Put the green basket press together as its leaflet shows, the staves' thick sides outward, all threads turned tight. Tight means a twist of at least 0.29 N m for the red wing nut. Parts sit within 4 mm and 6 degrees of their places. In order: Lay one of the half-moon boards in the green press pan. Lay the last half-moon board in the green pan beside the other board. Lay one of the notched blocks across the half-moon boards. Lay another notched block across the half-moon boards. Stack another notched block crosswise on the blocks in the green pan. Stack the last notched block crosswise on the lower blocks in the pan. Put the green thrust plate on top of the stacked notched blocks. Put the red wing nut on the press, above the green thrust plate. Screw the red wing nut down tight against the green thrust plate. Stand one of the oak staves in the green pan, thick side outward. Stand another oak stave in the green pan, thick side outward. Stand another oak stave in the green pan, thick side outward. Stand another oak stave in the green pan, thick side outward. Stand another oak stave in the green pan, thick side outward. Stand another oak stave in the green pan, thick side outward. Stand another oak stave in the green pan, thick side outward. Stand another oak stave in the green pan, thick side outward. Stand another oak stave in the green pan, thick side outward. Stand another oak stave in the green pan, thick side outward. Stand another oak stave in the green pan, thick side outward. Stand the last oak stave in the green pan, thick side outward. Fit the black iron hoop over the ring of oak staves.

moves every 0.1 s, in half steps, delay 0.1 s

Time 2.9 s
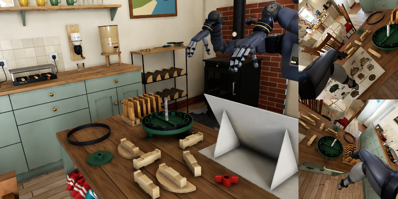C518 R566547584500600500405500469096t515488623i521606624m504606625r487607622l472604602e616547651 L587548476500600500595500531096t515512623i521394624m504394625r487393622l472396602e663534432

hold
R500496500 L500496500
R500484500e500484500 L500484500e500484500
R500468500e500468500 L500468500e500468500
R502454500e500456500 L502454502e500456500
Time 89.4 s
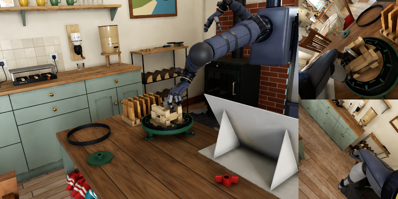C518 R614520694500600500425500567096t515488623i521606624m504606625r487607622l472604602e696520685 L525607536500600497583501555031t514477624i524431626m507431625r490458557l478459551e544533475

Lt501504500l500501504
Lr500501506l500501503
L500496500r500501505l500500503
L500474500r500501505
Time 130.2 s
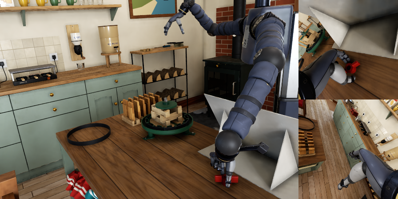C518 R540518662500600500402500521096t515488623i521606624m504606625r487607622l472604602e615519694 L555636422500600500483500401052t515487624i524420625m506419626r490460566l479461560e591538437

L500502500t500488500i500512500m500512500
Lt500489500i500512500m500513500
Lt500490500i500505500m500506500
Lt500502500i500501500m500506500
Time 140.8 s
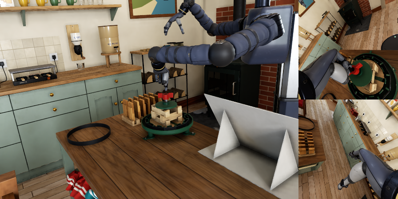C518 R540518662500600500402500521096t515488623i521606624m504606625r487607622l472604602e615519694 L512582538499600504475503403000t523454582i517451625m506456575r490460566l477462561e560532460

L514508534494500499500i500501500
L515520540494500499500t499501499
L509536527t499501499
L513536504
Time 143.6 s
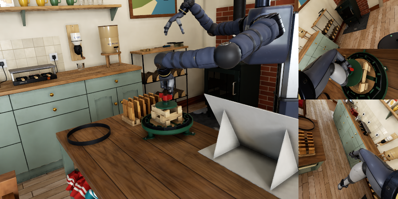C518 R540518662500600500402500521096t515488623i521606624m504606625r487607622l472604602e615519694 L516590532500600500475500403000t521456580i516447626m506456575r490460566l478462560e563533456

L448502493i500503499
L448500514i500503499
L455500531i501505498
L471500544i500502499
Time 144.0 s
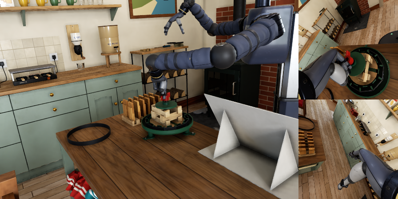C518 R540518661500600500402500521096t515488623i521606624m504606625r487607622l472604602e615519694 L506590531500600500475500403000t521456580i517453624m506456575r490460566l478462560e558534464

L487500553i500501500
L508500553i499497501
L527500548
L541502533e504498491
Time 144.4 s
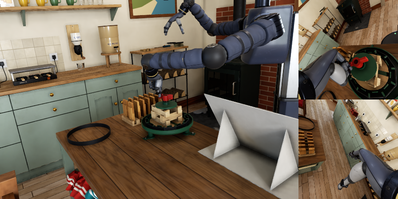C518 R540518662500600500402500521096t515488623i521606624m504606625r487607622l472604602e615519694 L504591542500600500475500403000t521456580i518457623m506456575r490460566l478462560e555535469

L550502517e510494478
L553502499
L551502479
L540502462i500499500
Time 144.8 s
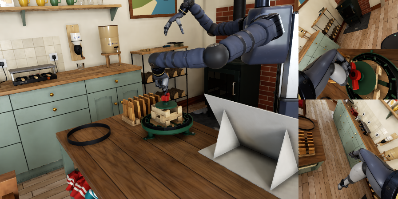C518 R540519662500600500402500521096t515488623i521606624m504606625r487607622l472604602e615519694 L514591545500600500475500403000t521456580i517453624m506456575r490460566l478462560e559534463

L524500451
L504500446i500501500
L484500448
L468502459i500503499
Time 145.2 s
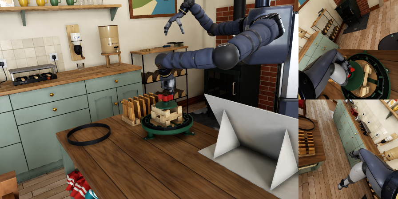C518 R540518662500600500402500521096t515488623i521606624m504606625r487607622l472604602e615519694 L518591535500600500475500403000t521456580i517448626m506456575r490460566l478462560e564534456

L454502472i500502499
L448502491i500503499
L447500510i501505498
L456500528i501504499e467498545
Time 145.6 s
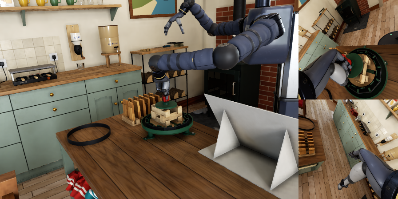C518 R540518662500600500402500521096t515488623i521606624m504606625r487607622l472604602e615519694 L509591530500600500475501403000t521456580i517451625m506457575r490460566l478462560e560535461

L467500543i500502499
L485502550i500501500
L503502552i499498500
L523502547i499498501
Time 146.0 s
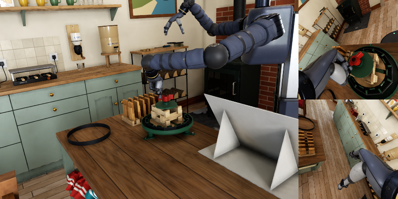C518 R540518662500600500402500521096t515488623i521606624m504606625r487607622l472604602e615519694 L503592538500600500475500403000t521456580i518458622m506456575r490460566l478462560e555535469

L539502538i499497500
L549502522
L553500503i499497501
L549500489i499497501e518492466
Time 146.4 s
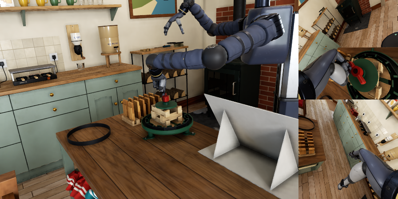C518 R540519662500600500402500521096t515488623i521606624m504606625r487607622l472604602e615519694 L511592545500600500475500403000t521457580i518456623m506456575r490460566l478462560e557536466

L534500484i499496501
L520500484i499496501
L510502488i499495501
Li499495501
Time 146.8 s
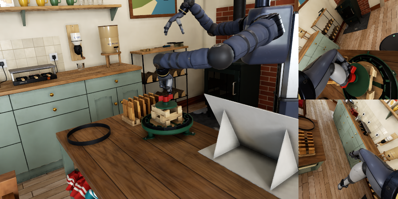C518 R540518662500600500402500521096t515488623i521606624m504606625r487607622l472604602e615519694 L518592543500600500475500403000t521456580i517453624m506456575r490460566l478462560e560534461

Li499495501
L500500498i499495501
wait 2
L504500479
L509500460
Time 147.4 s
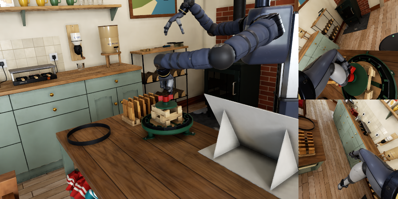C518 R540518662500600500402500521096t515488623i521606624m504606625r487607622l472604602e615519694 L518592542500600500475500403000t521456580i517451625m506456575r490460566l478462560e561534460

L501502451
L487500453
L470500461
L460502473i500498500
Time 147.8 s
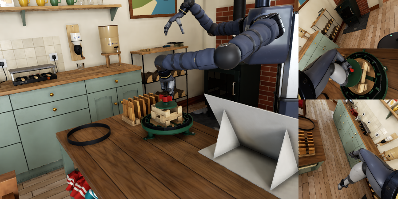C518 R540518662500600500402500521096t515488623i521606624m504606625r487607622l472604602e615519694 L517592532500600500475500403000t521456580i517450625m506456575r490460566l478462560e564534456

L453502490i500499500
L452500503
L456500516
L463500529i499497501e473496540
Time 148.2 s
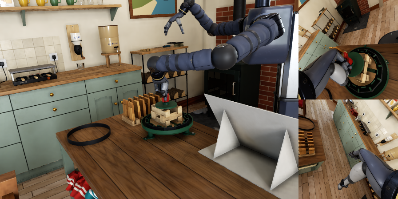C518 R540518662500600500402500521096t515488623i521606624m504606625r487607622l472604602e615519694 L508593530500600500475500403000t521456580i517453624m506457575r490460566l478462560e559535462

L475500541
L488500547
L505502548i499497501
L518502545
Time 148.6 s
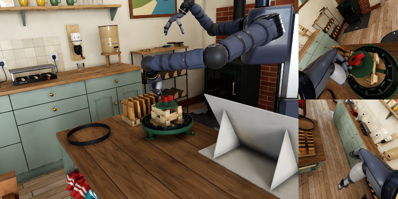C518 R540518662500600500402500521096t515488623i521606624m504606625r487607622l472604602e615519694 L503592539500600500475500403000t521456580i517452624m506456575r490460566l478462560e555535469

L535502534
L543502523
L538500509
L533500502
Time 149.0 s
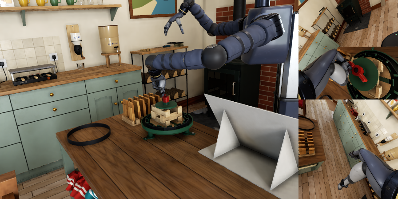C518 R540519662500600500402500521096t515488623i521606624m504606625r487607622l472604602e615519694 L510593545500600500475500403000t521456580i517452625m506456575r490460566l478462560e556536467

L531500494
L533500492
L530500495
hold
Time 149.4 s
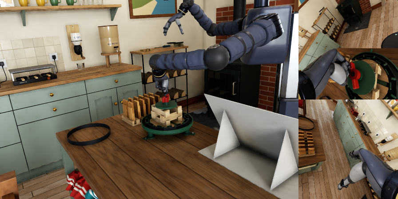C518 R539519662501600500402501521096t515488623i521606624m504606625r487607622l472604602e615519694 L512593544499600500476500403000t521456580i517449625m506456575r490460566l478462560e558535464

L526502497i500501500
R510496498 Li500502499
Li500503499
L524502500i500502500
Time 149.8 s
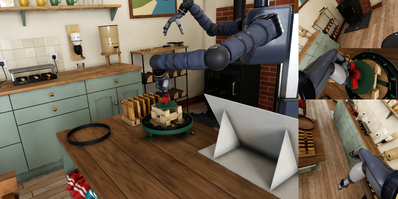C518 R539519662501600500402501521096t515488623i521606624m504606625r487607622l472604602e615519694 L512593544499600501476500403000t521456580i517449625m506456575r490460566l478462560e558535464

L511502504i500501500
L496500509i500503499
L482494503i500503499e486494521
L475484498i500503499
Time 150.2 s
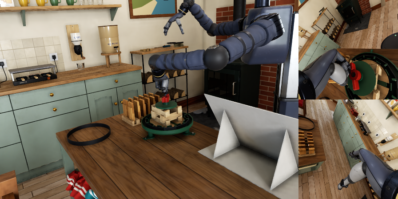C518 R540518661500600500402500521096t515488623i521606624m504606625r487607622l472604602e615519694 L511592545500600500475500403000t521456580i517452625m506456575r490460566l478462560e556535468

L479464498i500501500
L489448498
L498456498i500499500
L502476500
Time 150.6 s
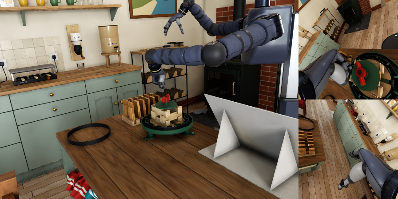C518 R540519662500600500402500521096t515488623i521606624m504606625r487607622l472604602e615519694 L508584545500600500475500403000t521456580i517454624m506456575r490460566l478462560e555532468

L502492500
Li500498501
Li500498501
R500500500
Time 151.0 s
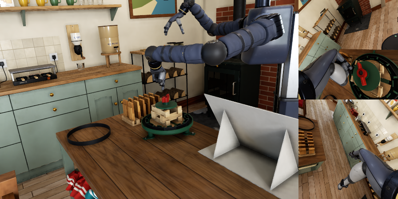C518 R540519662500600500402500521096t515488623i521606624m504606625r487607622l472604602e615519694 L508583545500600500475500403000t521456580i518453624m506456575r490460566l478462560e555531468

L502496500
L502476500
L500458500
L500454500
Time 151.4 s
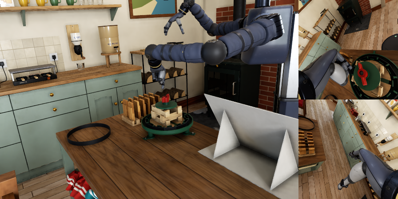C518 R540518662500600500402500521096t515488623i521606624m504606625r487607622l472604602e615519694 L508578545500600500475500403000t521456580i518453624m506456575r490460566l478462560e555530468

L500460500
L500476500
L502492500
hold
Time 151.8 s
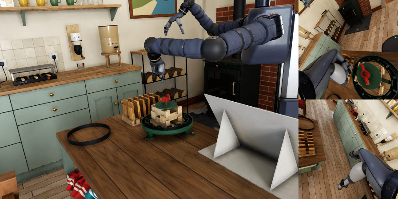C518 R540519662500600500402500521096t515488623i521606624m504606625r487607622l472604602e615519694 L508573545500600500475500403000t521456580i518453624m506456575r490460566l478462560e554528467

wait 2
B500500494
B500500484
L500500502 B500500471
R503500506 L501500506 B500500459
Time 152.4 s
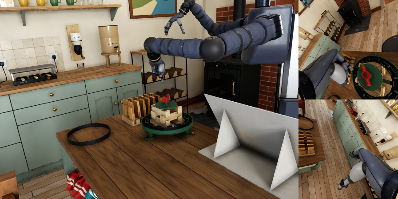C518 R543518665500600500403500524096t515488623i521606624m504606625r487607622l472604602e621519696 L508573549500600500472500404000t521456580i518453624m506456575r490460566l478462560e550528472

Le496490503 B500500449
B500500441
R502500502 L500498502 B500500434
B500500427
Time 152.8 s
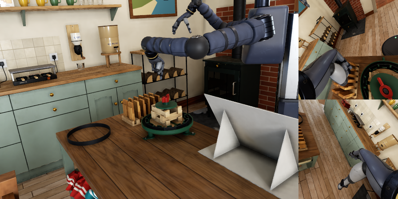C518 R561519681500600500408500539096t515488623i521606624m504606625r487607622l472604602e645519699 L508573573500600500457500410000t521456580i518453624m506456575r490460566l478462560e537527491

B500500423
B500500421
B500500421
B500500422
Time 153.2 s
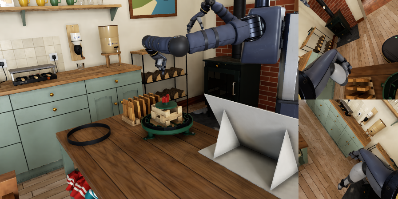C518 R591519700500600500419500559096t515488623i521606624m504606625r487607622l472604602e678519697 L515573606500600500438500422000t521456580i518453624m506456575r490460566l478462560e524527520

R502498498 B500500426
B500500431
B500500438
B500500446
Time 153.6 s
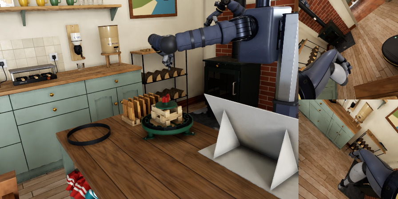C518 R623518710500600500434500575096t515488623i521606624m504606625r487607622l472604602e706519689 L528573635500600500422500437000t521456580i518453624m506456575r490460566l478462560e518527548

R498500498 B500500455
B500500466
L497500496 B500500478
R496500499 B500500490
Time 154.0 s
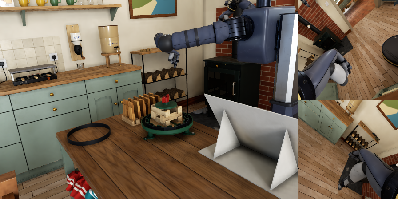C518 R642519712500600500444500583096t515488623i521606624m504606625r487607622l472604602e720519683 L539573650500600500415500447000t521456580i518453624m506456575r490460566l478462560e518527562

L495500497
R496498499 L497500496
hold
hold
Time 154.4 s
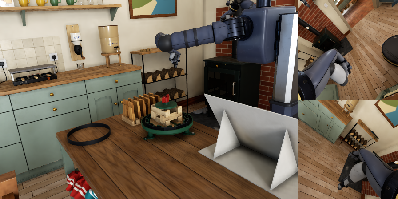C518 R643518712500600500444500583096t515488623i521606624m504606625r487607622l472604602e720519683 L539573650500600500415500448000t521456580i518453624m506456575r490460566l478462560e518527562

hold
B501500500
B505500500
B512500499
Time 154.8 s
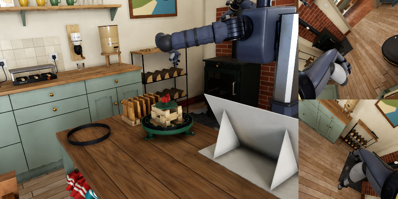C518 R643518712500600500444500583096t515488623i521606624m504606625r487607622l472604602e719519684 L539573651500600500415500448000t521456580i518453624m506456575r490460566l478462560e517527563

B520500499
B527500499
B533500498
B540500498
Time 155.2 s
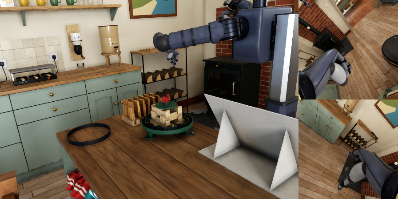C518 R638518720500600500445500583096t515488623i521606624m504606625r487607622l472604602e714519692 L534573659500600500415500448000t521456580i518453624m506456575r490460566l478462560e511527572

B546500498
B551500498
B556500497
B561500497
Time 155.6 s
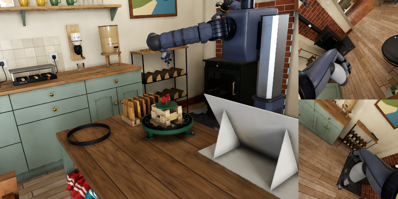C518 R628518737500600500445500584096t515488623i521606624m504606625r487607622l472604602e702519710 L523573676500600500414500449000t521456580i518453624m506456575r490460566l478462560e499527591

B565500497
B567500496
B569500496
B571500497
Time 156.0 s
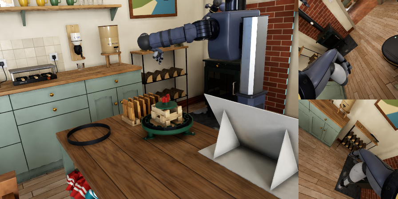C518 R614518761500600500446500584096t515488623i521606624m504606625r487607622l472604602e688519733 L509573701500600500414500449000t521456580i518453624m506456575r490460566l478462560e484527617

B572500497
B572499496
B571499496
B569500498
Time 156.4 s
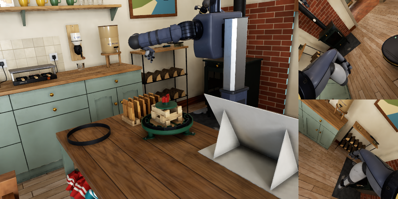C518 R599518787500600500447500585096t515488623i521606624m504606625r487607622l472604602e673519758 L493573729500600500413500451000t521456580i518453624m506456575r490460566l478462560e467527644

B567500499
B564500498
B560500497
B556500498
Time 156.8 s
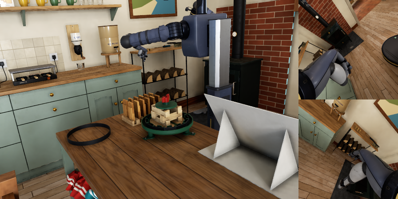C518 R584518811500600500447500585096t515488623i521606624m504606625r487607622l472604602e659519782 L479573753500600500413500451000t521456580i518453624m506456575r490460566l478462560e453527668

B551500497
B546500497
B540500498
B533500499
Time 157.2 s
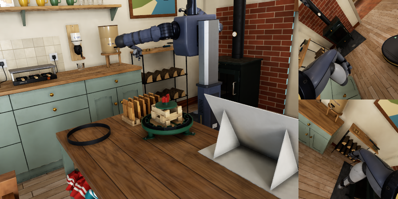C518 R575519830500600500448500585096t515488623i521606624m504606625r487607622l472604602e649519798 L468573772500600500413500452000t521456580i518453624m506456575r490460566l478462560e442527687

B526500499
B519500499
B512500499
hold
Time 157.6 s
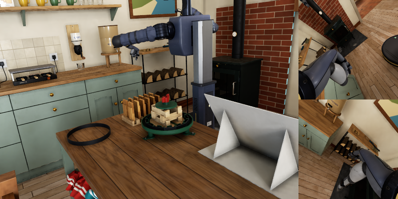C518 R570519839500600500448500586096t515488623i521606624m504606625r487607622l472604602e645519806 L463573782500600500412500452000t521456580i518453624m506456575r490460566l478462560e438527695

B501500503
B500500509
B500500515
B499500521
